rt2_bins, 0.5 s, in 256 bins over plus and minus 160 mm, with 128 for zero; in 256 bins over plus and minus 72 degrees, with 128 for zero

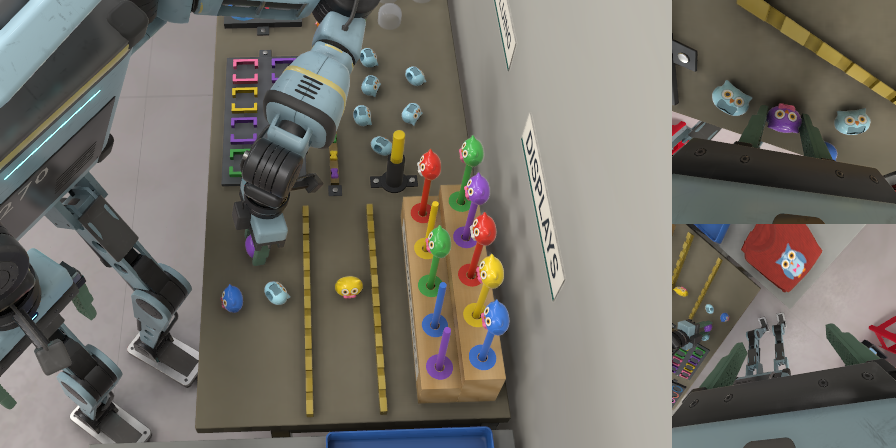R 370 -224 397, 0 0 -100, 0 -100 0, 110. L 321 161 22, -13 -16 -98, 77 -63 0, 43. Camera 810 -339 1206, -29 44 -85, 83 56 0

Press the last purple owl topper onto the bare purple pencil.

0 128 128 128 128 128 128 0 163 125 193 131 115 66 162
